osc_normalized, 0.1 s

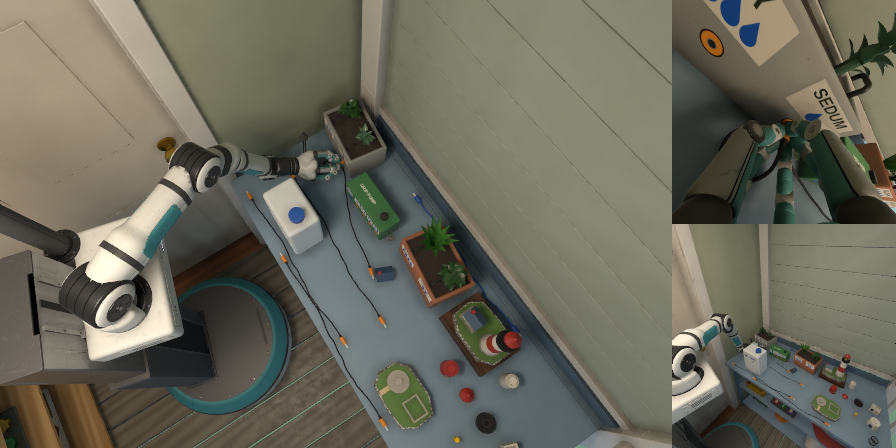R 700 355 46, 91 -5 -40, -4 -100 4, 8, tips 0 -11 147, 13 -4 147, 8 10 147, -6 10 146, -11 -3 146. Base. Camera 530 -332 1474, 7 32 -95, 95 -32 -4

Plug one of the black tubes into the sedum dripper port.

[0.000, 0.000, 0.000, 0.150, 0.014, 0.001, 0.82, 0.000, 0.000, 0.000, 0.000, 0.000, 0.000, 0.000, 0.000, 0.000, 0.000, 0.000, 0.000, 0.000, 0.000, 0.000, 0.000, 0.000, 0.000]
